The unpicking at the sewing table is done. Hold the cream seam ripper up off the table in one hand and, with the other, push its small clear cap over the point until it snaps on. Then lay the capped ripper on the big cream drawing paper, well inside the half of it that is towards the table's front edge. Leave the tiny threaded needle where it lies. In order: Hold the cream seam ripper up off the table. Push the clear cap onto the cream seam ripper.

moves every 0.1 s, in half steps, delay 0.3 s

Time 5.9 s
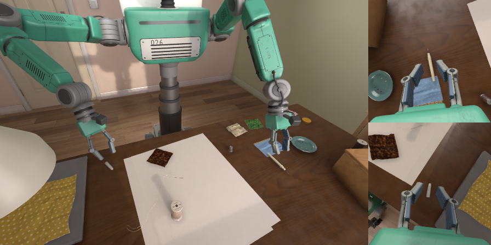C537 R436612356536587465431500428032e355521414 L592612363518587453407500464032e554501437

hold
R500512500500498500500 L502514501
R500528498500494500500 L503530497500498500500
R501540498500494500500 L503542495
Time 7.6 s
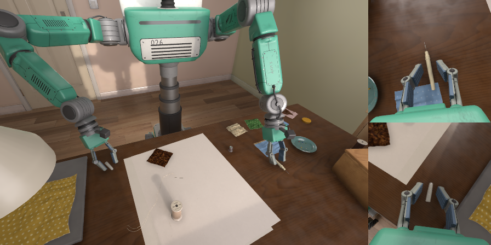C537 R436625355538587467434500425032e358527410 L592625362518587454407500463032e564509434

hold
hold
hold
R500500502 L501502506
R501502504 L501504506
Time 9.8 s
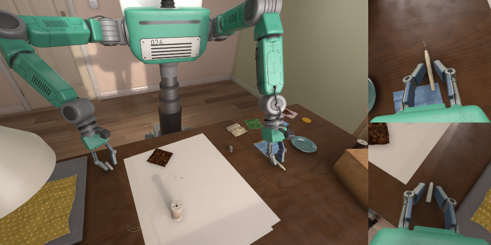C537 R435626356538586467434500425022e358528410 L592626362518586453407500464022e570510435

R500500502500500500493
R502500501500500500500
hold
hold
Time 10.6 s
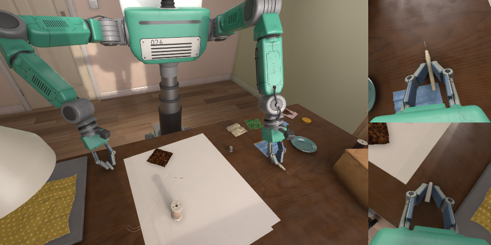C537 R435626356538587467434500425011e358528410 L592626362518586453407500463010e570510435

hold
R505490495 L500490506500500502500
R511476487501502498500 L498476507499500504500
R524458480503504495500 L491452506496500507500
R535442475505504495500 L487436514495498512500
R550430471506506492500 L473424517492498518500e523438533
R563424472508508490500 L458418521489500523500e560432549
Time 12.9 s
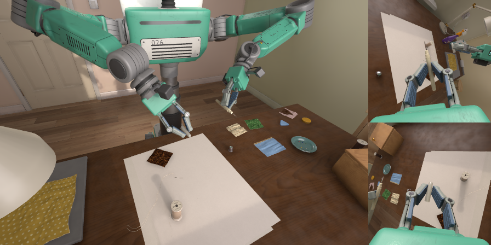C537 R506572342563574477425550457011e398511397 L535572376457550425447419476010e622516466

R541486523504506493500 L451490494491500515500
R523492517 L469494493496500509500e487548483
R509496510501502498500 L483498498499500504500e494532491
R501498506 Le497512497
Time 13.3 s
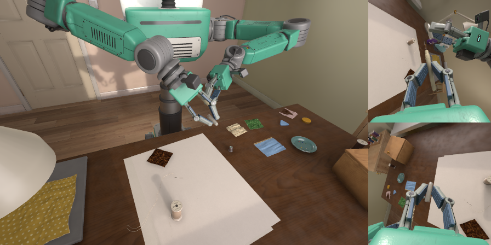C537 R522567347568569477428560466011e410509397 L520568375450535421463409483010e620532459

L497498503498500500500
hold
L498498500e500510498
Le502508500
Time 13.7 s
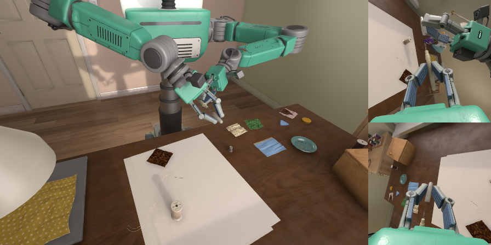C537 R525566348569569477428561467011e413508397 L517568374449533420466407484010e619538457

hold
hold
hold
L499496502
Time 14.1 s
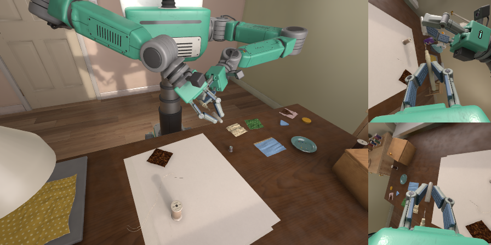C537 R525566348569569477428561467011e413507397 L517568374449532420466407484010e619539457

hold
L498496500
R497496503 L498494499
hold
L496496501
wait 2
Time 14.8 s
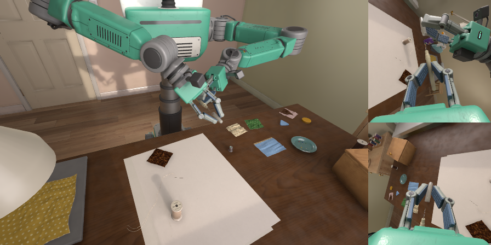C537 R524566348569569477428561467011e413507397 L517568373449532420466407484010e619539457

R498498509498494499494 L499498502500500500495
R498498517498490499494 L499498502500500500495
R492498525498494499494 L499496502500500500495
R488498526
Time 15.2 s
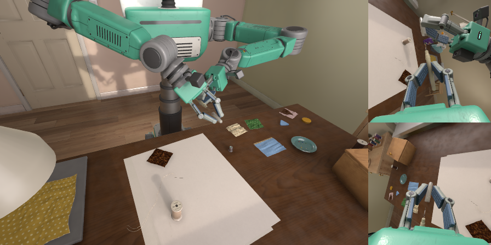C537 R524566348569569477428561467011e413507397 L517568373449532420466407484010e618539457

R488496526 L499496502
R491496521
R493498514
R494498510
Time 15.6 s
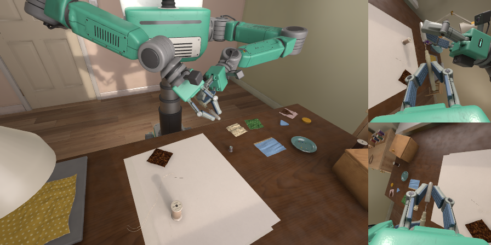C537 R523567353571567479430561463011e410506397 L517568373449532420466407484009e618539457

hold
hold
hold
hold
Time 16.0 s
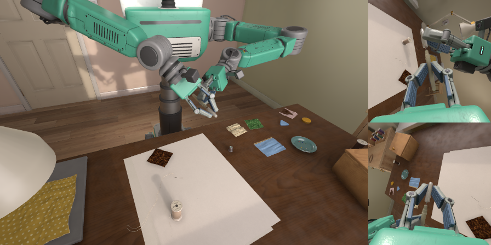C537 R522567356571568479430561463010e408504398 L517568373449532420466407484009e618539457

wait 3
R496498509500502500500
R493498514
R493496514500502500500
R494498510
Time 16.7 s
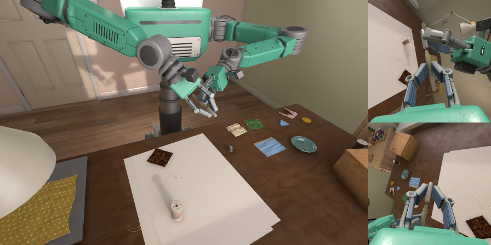C537 R522567356571568479430561463010e408504398 L517568373449532420466407484009e618539457

R496498507
R496498507
hold
hold
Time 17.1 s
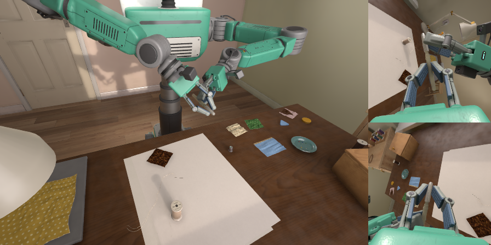C537 R521567358570568478430561464010e408501400 L517568373449532420466407484009e618539457

R499498504
hold
R499498502501500498500
R499498502507500486500 L499498502496500507500e503542505
R497500503512500472500 L497498503492500516500e505588513
R499502502515500467500 L496500501491500521500e502632524
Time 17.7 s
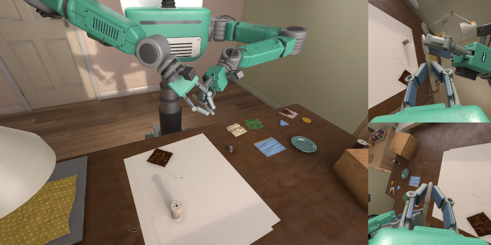C537 R520567359570568478430561464010e408500400 L517568373449532420466407484009e618539457

R499502502516500465500 L498498500488500519500e489646530
R499500502516500465500 L499498502488500519500e478644534
R499502502516500465500 L497498503489500521500e466636537
R499502502516500465500 L499498502489500521500e458620537
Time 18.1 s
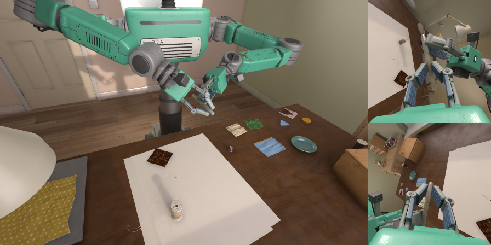C537 R520567359578559482438572468010e401510397 L517568373447526419473404487009e619555460

R499502502516502465500 L498498500488500519500e455604536
R499502502516502465500 L498498500488500519500e451592533
R499502504516500465500 L499498502489500521500e451582533
R501504504516500465500 L497498503489500521500e450570531
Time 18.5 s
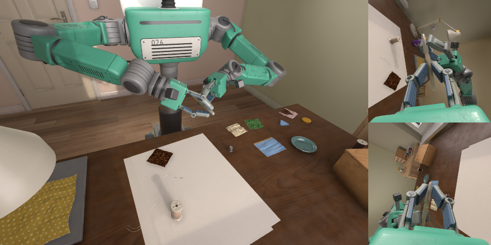C537 R520568358592537489461590480010e391533394 L517568373444510418490401495009e613583467

R501502504516500465500 L497498503488500519500
R500502506516500465500 L497496503488500519500
R500502506514502466500 L498496500488500519500
R503502503514502466500 L498496500489500521500
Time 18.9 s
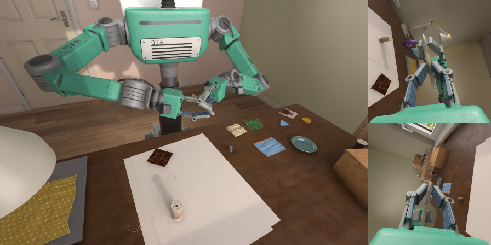C537 R520569358599515491485598492010e388559397 L517569373443496418505400502009e603601475

R504502501513500470500 L499496502490500519500
R503500503502500493500 L499496502497500503500
R501496506490500519500 L499494502503500489500
R500494508485500531500 L499494502508500482500
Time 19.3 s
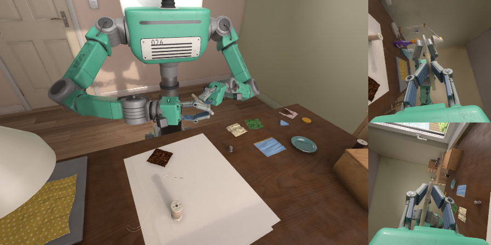C537 R519569358599491491510599503010e392584405 L517569373445481418519402510009e594610480

R500496506484498535500 L499494502509500479500e533466475
R501496506484498535500 L500494502509502479500
R501496504484500535500 L500494502509502479500
R503496503484500535500 L500494502509500479500
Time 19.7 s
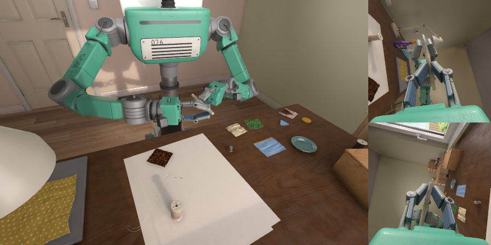C537 R519569359599496490504600500010e390578403 L517569373445484418516402508009e595609480

R501496504484498535500 L500494500509500479500
R501496504484498535500 L498494500509502479500
R503496503484500535500 L500494502509502479500e518460473
R503496505484500535500 L500494502510500481500
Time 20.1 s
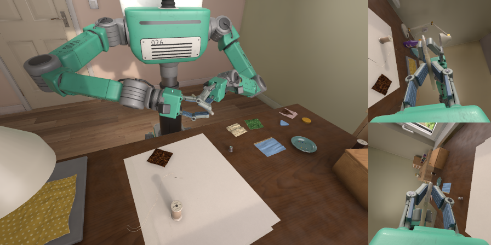C537 R519569359597520490479597488010e388552396 L517569373444499417500400501009e602601475

R503496505482500535500 L499494502510500481500
R501496504484500535500e555390515 L499494502509500479500
R501496504484500535500 L500492502509502479500
R503498503484500535500 L500494502508502482500
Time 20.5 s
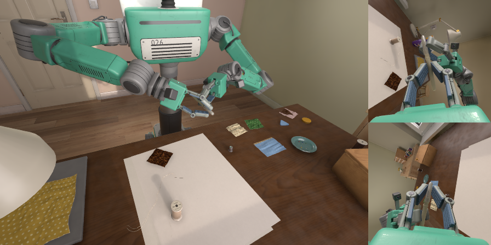C537 R520568359590542487456587477010e393526394 L517568373444514418485401493009e606593469

R503498505485500533500 L500494502508500482500
R500498506491500521500
R496496509 L499494502501500496500
R494496510
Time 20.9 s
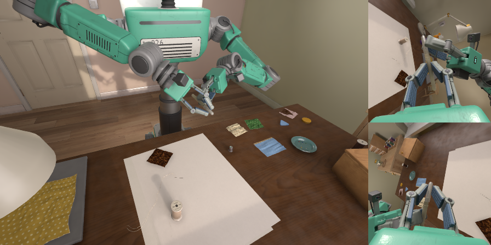C537 R520567359576561480436569467010e404504399 L517568373447528420471405486009e608585464

R494492510
R498490509 L502498500
R499490511
R498494515
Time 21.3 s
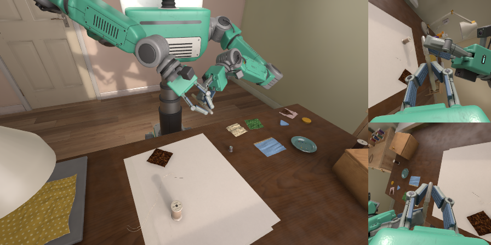C537 R520567360570567477430561464010e409497402 L516567374448532421466407484009e609582461

R494496518
hold
hold
R498496509
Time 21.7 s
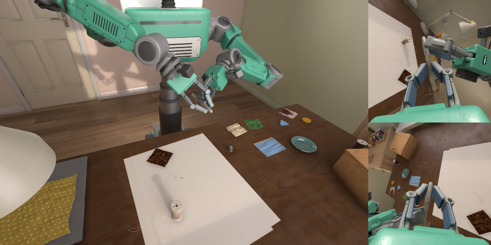C537 R519566361570567477429561465010e408496403 L517567374448532421466407485009e609582462

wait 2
R495496514
R494496518
R493496522
R494496524
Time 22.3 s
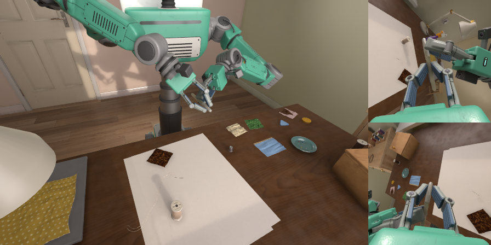C537 R519566361570567477430561464010e408495403 L516567374448532421466407485009e609582462

R495496522502498501500
R498498517
R502500508
R504502499
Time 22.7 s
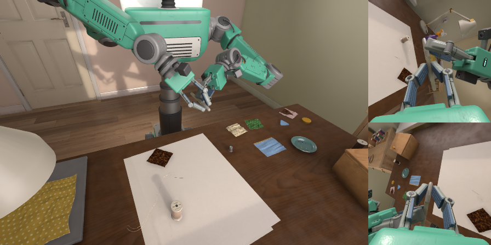C537 R518566362570567476430561464010e408493404 L516567375447532422466407485009e609582462

R505500495
R504500493
R503498497
hold
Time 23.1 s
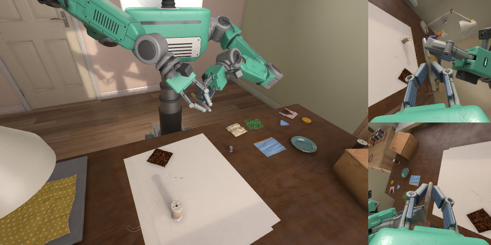C537 R519566362570567476429561464010e409494403 L516567375447532421466407485009e609582462

hold
R492494516
R485492531
R486492534
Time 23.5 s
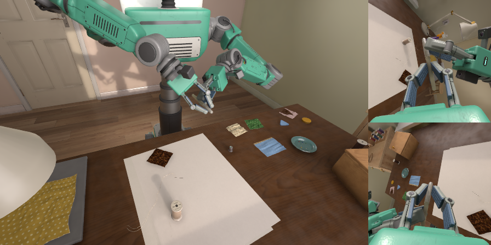C537 R520567360570568478429561464010e408497402 L517567373449532420466407484009e609582461

R490494533
hold
R497498519
R502500508
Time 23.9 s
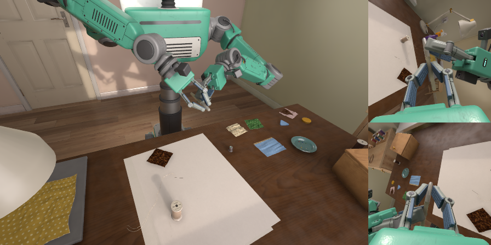C537 R518566363570567476430561464010e408492405 L515567375447532422466407485009e609582462

R507502496
R508502490
R506500490
hold
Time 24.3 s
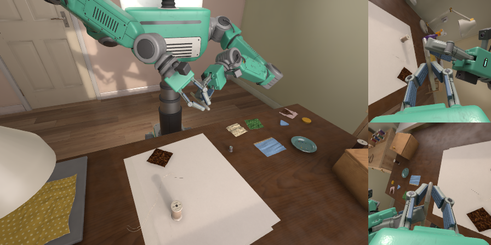C537 R518566363570567476429561464010e409492404 L516567375447532422466407485009e609582462

R500496500
hold
hold
R498496507
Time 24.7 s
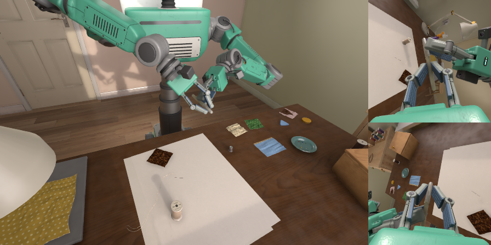C537 R519567360570568478429561465010e408497402 L517568373449532421466407484009e609582462

R495496514
R495496514
R497496511
hold
